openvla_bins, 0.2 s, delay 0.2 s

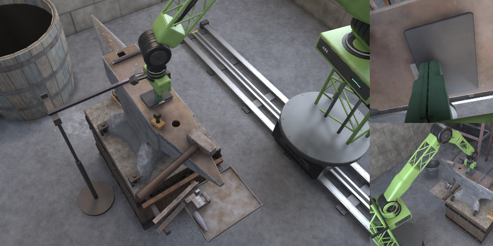R -95 -85 1203, -1 59 81, -54 -68 49, 0. Camera 1736, 1 -59 -81

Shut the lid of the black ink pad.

128 129 130 128 128 128 0
